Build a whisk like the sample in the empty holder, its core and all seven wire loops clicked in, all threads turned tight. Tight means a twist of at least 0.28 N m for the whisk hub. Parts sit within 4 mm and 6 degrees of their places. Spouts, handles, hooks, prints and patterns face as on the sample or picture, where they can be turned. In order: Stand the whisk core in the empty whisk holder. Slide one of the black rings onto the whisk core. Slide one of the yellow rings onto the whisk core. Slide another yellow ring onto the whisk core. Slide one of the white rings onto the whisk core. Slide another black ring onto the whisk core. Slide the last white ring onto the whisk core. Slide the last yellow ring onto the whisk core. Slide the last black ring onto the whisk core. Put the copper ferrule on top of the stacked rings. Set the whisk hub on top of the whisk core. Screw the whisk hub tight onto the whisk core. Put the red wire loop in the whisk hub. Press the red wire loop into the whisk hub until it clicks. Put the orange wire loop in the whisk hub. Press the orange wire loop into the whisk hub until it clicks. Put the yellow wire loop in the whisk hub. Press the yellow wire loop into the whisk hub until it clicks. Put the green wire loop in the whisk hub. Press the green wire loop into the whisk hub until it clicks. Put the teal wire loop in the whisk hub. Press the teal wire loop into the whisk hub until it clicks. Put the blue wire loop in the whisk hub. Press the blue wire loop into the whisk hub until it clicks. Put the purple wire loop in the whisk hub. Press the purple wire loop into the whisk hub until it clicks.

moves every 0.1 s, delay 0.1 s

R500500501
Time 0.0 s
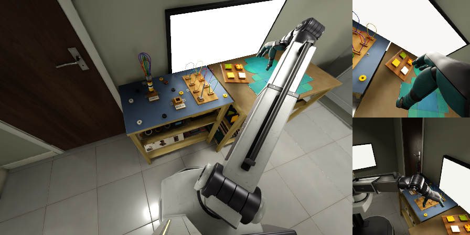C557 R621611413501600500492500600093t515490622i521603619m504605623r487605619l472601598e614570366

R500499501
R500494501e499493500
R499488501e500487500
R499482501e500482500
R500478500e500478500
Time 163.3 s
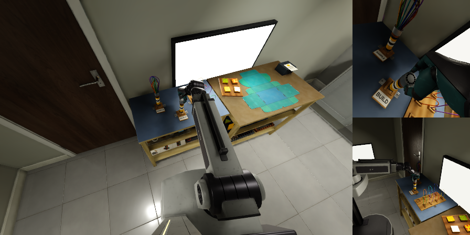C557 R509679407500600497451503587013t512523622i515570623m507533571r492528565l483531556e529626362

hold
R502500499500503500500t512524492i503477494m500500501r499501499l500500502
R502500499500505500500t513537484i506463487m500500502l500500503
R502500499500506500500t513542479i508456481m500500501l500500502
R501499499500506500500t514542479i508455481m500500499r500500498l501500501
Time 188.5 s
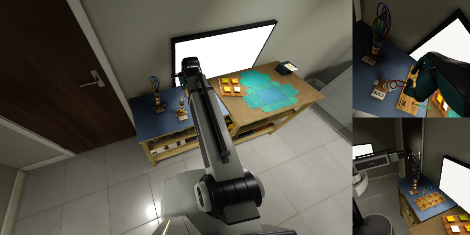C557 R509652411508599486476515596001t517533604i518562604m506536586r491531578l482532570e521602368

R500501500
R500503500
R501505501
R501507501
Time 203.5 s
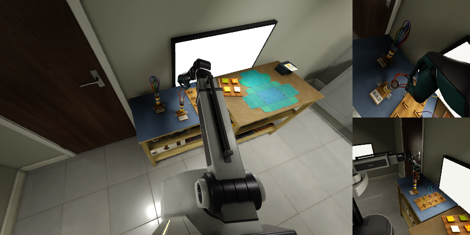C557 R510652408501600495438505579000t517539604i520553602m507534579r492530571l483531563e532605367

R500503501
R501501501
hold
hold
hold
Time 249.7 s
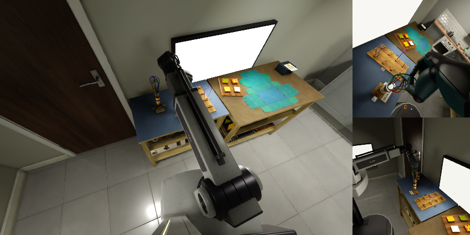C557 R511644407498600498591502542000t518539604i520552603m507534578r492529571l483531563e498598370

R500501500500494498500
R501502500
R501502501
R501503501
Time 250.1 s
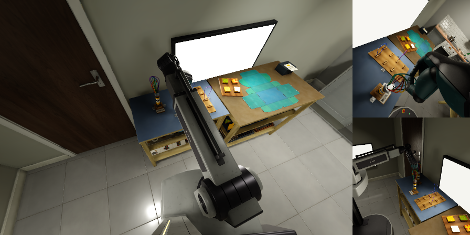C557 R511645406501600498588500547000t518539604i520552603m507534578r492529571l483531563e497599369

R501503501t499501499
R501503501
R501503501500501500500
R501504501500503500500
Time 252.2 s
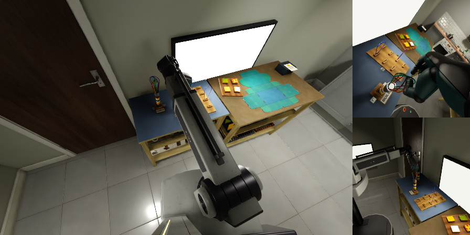C557 R511648406501600499590500543001t518533604i519561605m507536585r492531575l482531566e497602369

R501495501r499501503l500501505
R501493501
R501493501
R504495503
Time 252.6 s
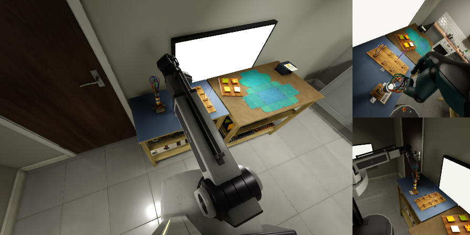C557 R511645407501600499590500543000t518534604i519562605m506536586r491531578l482532570e497600370

R509498506
R510501506
R506503504
R503505502
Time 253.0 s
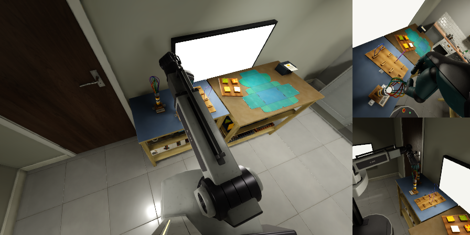C557 R514646408501600498590500543000t518534604i519562605m506536586r491532578l482532570e499600371

R502507501
R501508501
R500509501
R500511501
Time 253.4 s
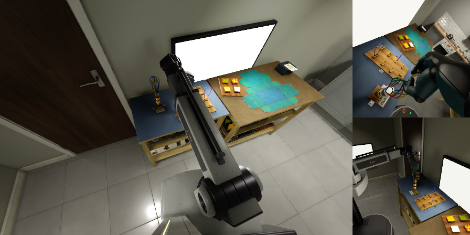C557 R514648409501600499590500543000t517538599i519562605m506536586r491532578l482532570e499602371

R500513501
R500513502t501494506
Rt501492509
Rt501491510
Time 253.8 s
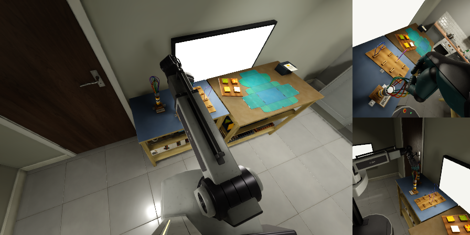C557 R517650406500600499590500544000t517539596i519562605m506536586r491532578l482532570e503604369

R501510501t501490512
Rt502489512
R501509501t502483513i499504500
R501506501t502477513i498508501
R501504501t502476512i499508501
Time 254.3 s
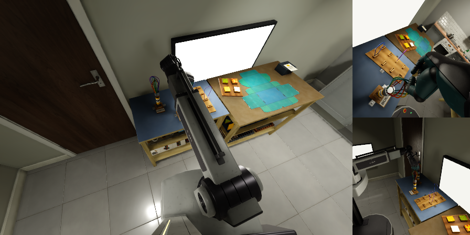C557 R517649406500600499590500544000t517534600i518564605m506536586r491532578l482532570e503602369

R500504501t501479508
R498502500t502481506
R497500499t501482505
R495495502500498499500t501483503
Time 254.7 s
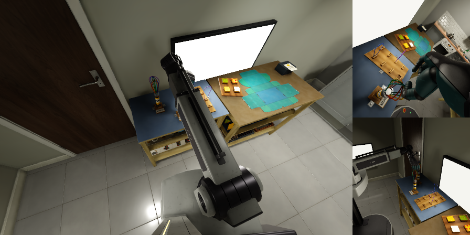C557 R515646409500600498590501543012t518526607i518570606m506536586r491532578l482532570e500600372

R493489508500495499500
R493489519501489499500t500497499
R493494531501483500500t499510496
R494501540500478501500t499513496
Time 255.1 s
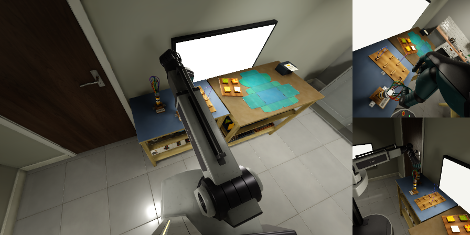C557 R515643413501600499582500557023t518515608i518570606m506536586r491532578l482532570e503598373

R495507543501476501500t499510497
R498512543501476501500t499505498
R501516542501475501500
R507519540501475501500
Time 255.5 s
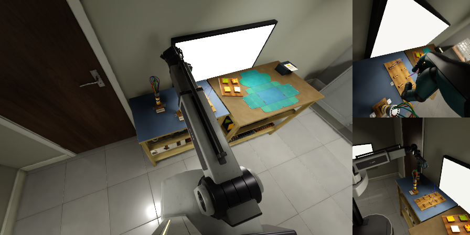C557 R510646433501600498560501580013t517525604i518570606m506536586r491532578l482532570e505600387

R514523537502476501500
R519525535502476501500
R522527531501476501500
R525529529501477501500
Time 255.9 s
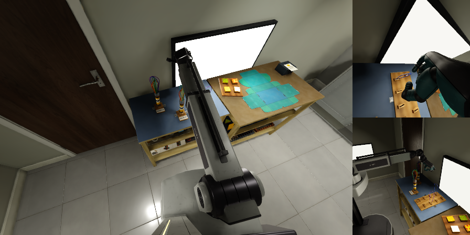C557 R517657450501600499523501597013t517525604i518570606m506536586r491532578l482532570e518609398

R528532527501477501500
R528533525501478501500
R527533522501480501500
R522531517501484501500
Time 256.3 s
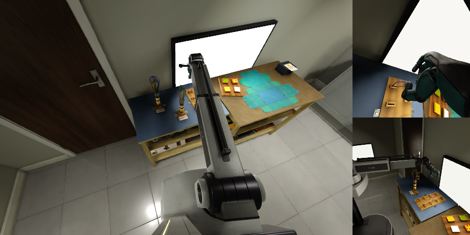C557 R526670459500600499493501600013t517525604i518570606m506536586r491532578l482532570e536621409

R514525510501490501500
R507516505501495500500
R503507502
hold
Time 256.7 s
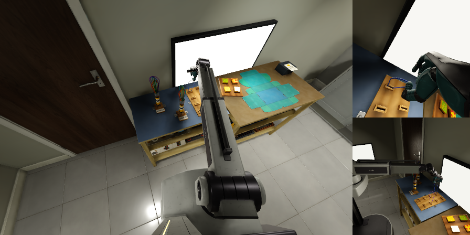C557 R531679464500600500480500598013t517525604i518570606m506536586r491532578l482532570e541628412

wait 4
R500500500
hold
hold
R501500500
Ri500498500
R500505498t500503500i500495499
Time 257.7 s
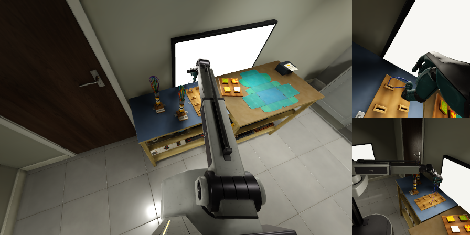C557 R531679463500600500480500598012t517525604i518569605m506536586r491532578l482532570e541628412

R500510497499499500500i500495499
R500512498t500504500i500495499
R500512500t501503500i501495500
R500510500t501503500i501495500
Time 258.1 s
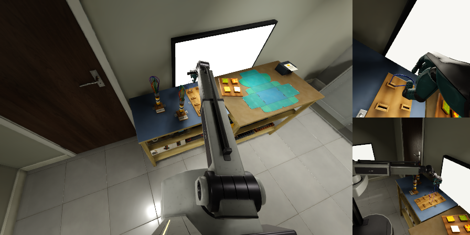C557 R531684462500600500479500598006t517529604i518564605m506536586r491532578l482532570e541632412

R500507501t501503500i501495499
R500503502t500503500i501495499
R500501504t500503500i501495499
R499500504t499504500i500495499
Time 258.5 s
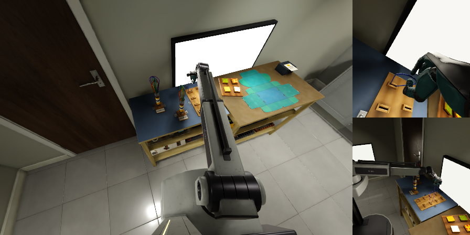C557 R531686463500600500479500598000t518534604i520557604m506536586r491532578l482532570e541634412

R499500504t500504500i500495499
Rt500504500i500497499
Rt500504500
Rt500504499
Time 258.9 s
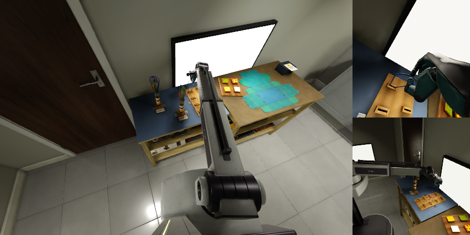C557 R531686464500600500479500598000t517538605i520554603m506536586r491532578l482532570e541634413

Rt500500498i500498498
Rt501500498i501497498m501499497r501499496l501500498
Rt501501499i501496498m501498496l501499497
Ri500497499m500498496r500499496l501499497
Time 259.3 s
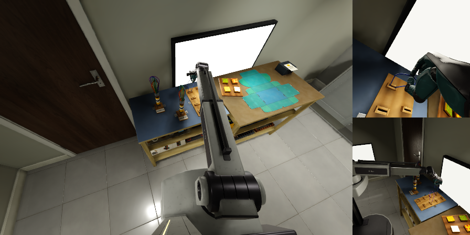C557 R531686464500600500479500598000t518538603i520552602m507535584r492531576l483532568e541634413

Ri500498499m500499496r500499496l501500497
R500498501r500499496
R500493501m500500497r500499496
R500487501500501500500
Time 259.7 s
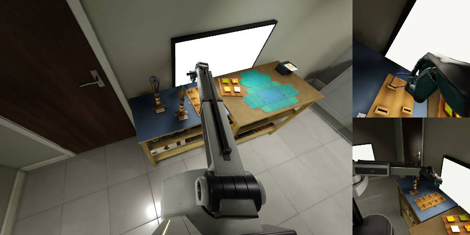C557 R531684464500600500479500598000t518538604i520552602m507534579r492530572l483531564e541633413

R501483500
R500480499
R498473493500502501500
R495466485501505501500
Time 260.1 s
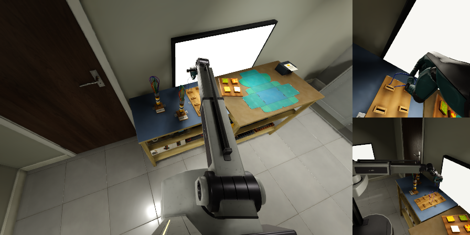C557 R530673462499600500482500598000t518538604i520552602m507534579r492530572l483531564e540624412

R492459477501508500500
R490455473500509500500
R489454471500510500500
R489454470501510500500
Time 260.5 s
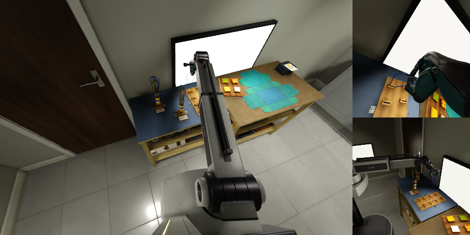C557 R526656452499600501495499600000t518538604i520552602m507534579r492530572l483531564e534609399

R489454470501510500500
R490454470501511500500
R489454471501511500500
R489454471501511500500
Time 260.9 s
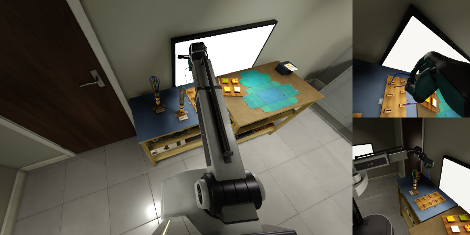C557 R521635438500600504511496599000t518538604i520552602m507534579r492530572l483531564e526592384

R489454472502511500500
R489454472502511500500
R489455470501511500500
R488458468500511500500
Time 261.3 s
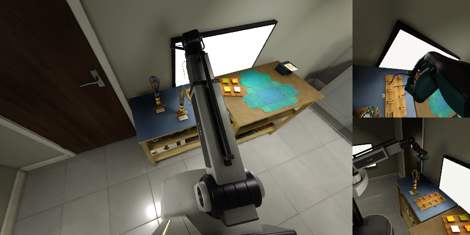C557 R516615425500600508528492596000t518538604i520552602m507534579r492530572l483531564e517577371

R488468465498510500500
R488480463495508501500
R491495470493505501500
R495505481494502501500
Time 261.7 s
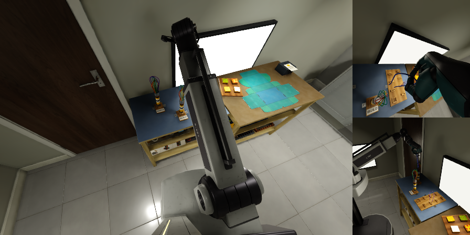C557 R511606409500600502540498592000t518538604i520552602m507534579r492530572l483531564e511568360

R498506492
hold
R501501501499500500500
hold
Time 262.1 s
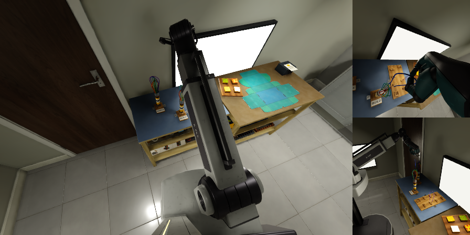C557 R511608407500600500540500592000t518538604i520552602m507534579r492530572l483531564e510569359

Rt499502498r500500498
hold
R501500502
hold
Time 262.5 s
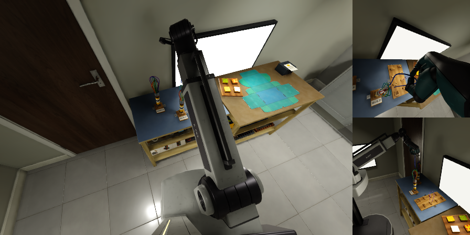C557 R511608407500600500540500592000t517539604i520553603m507534579r492530572l483531564e510569359

hold
hold
R502505501498501501500
R502511501497502501500
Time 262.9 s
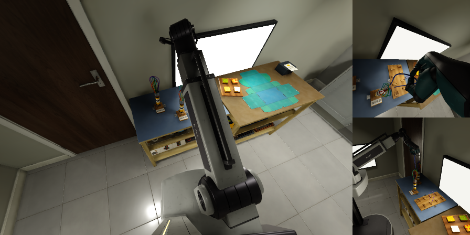C557 R511608407499600499541501591000t517539604i520553603m507534579r492530572l483531564e511569360

R502519501498502501500
R501525501499502501500
R501529501500504500500
R501532501500507500500
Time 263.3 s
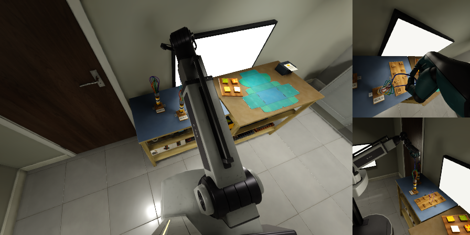C557 R511619407498600497544503590000t517539604i520553603m507534579r492530572l483531564e510577361

R501533500500509500500
R501533500500510500500
R501533500500510500500
R501532500500508500500
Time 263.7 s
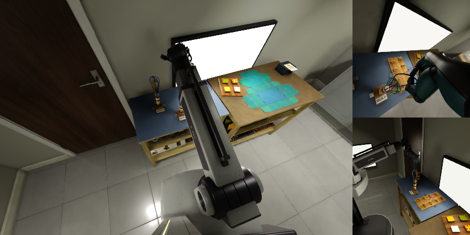C557 R511634407498600498557503582000t517539604i520553603m507534579r492530572l483531564e508590361

R501527501500505500500
R501520501500503500500
R501511501
hold
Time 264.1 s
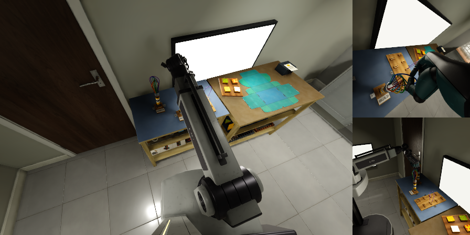C557 R511643407498600498561503579000t517539604i520553603m507534579r492530572l483531564e507597361

hold
hold
R500500500
R500501500
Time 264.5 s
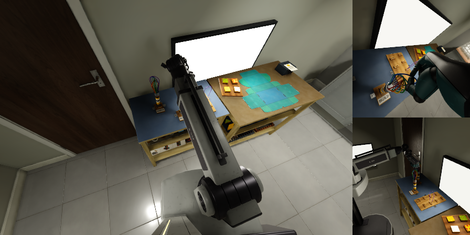C557 R511643407498600498561503579000t517539604i520553603m507534579r492530572l483531564e506597361

R500501500500500501500
R501502501
R501503501t500501499
R501503501
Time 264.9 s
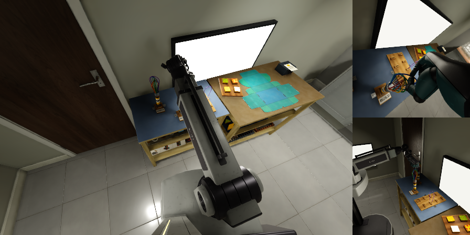C557 R511644407497600498561504579000t517539604i520553603m507534579r492530572l483531564e507598361

R501503501
R501503501
R501503501500501500500
R501504501500503500500
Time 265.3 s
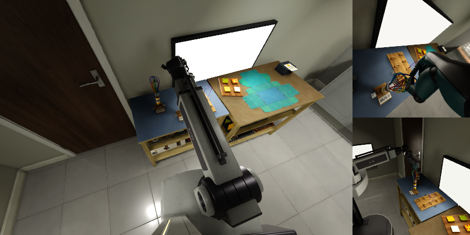C557 R511645407497600498562503578000t517539604i520553603m507534579r492530572l483531564e507599361

R501504501500504500500
R501504500
R501504500
hold
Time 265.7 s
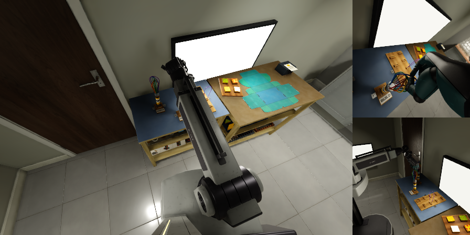C557 R511647407497600498564503576000t517539604i520553603m507534579r492530572l483531564e506600361

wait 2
Rt501500500i500499499r500500499l501500500
Rt500500499i500499500r500501500l501500500
Rt500499500i500501500r499500500l500500501
Rr500499500l500500501
Rt500499500i500501500r500500499
Rt500498500i500501501r500500499
Rt500494500i499505501
Rt500494502i499508502m500501503r500501503l500500502
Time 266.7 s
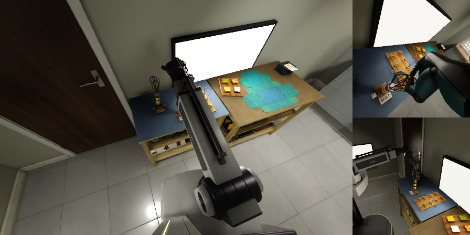C557 R511647407497600498564503576000t518536604i520555603m507534579r492530572l483531564e506600361

Rt500497500i499506501m500501505l500500504
Rt500501499m500501505r500501503l500500504
R501498501t500502499m500501504r499501503l500500503
R501494501t500502500m500501503l500501502
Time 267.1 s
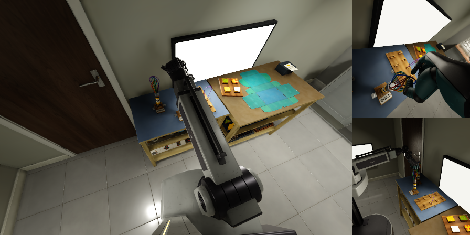C557 R511647407497600498564503576001t518532604i519561605m507535584r492531576l482531567e506600361

R501493501l500501502
R501493502l500501502
R503495505l500501502
R506498509
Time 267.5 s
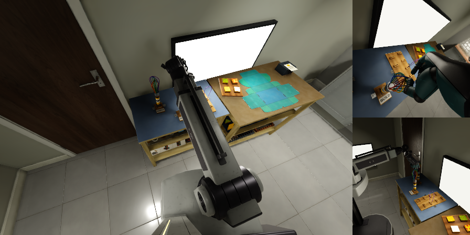C557 R511644407497600498564503576000t518534604i519562605m507536586r491532578l482532569e506598362

R506501509
R504504506m500501501
R502505503
R501506502
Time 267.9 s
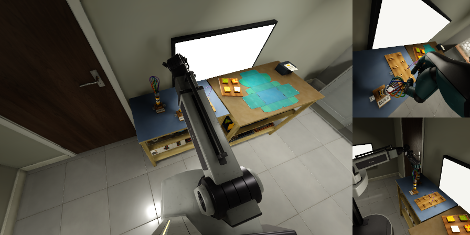C557 R513645410497600498564503577000t518534604i519562605m507536586r491532578l482532570e507599364

R501508501
R501509501
R501511501
R501513501t500497504
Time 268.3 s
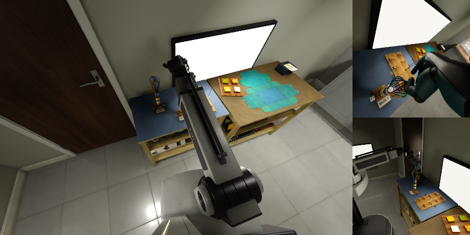C556 R513646410497600498564503577000t517538599i519562605m507537587r491532578l482532570e507600365

R501513501t500495506
Rt500494508
Rt500492509
Rt500491510
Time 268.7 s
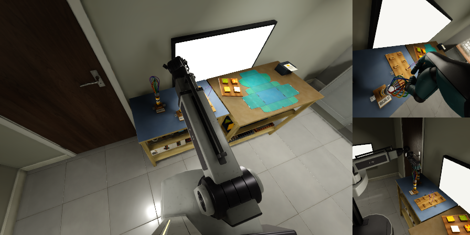C557 R516648408496600498564504577000t517538597i519562605m507536587r491532578l482532570e511602363

Rt500490511
R501509501t500485513i499504501
R501506501t500481512i499507500
R501504501t499477512i499508501
R501503500t499481508i499505500
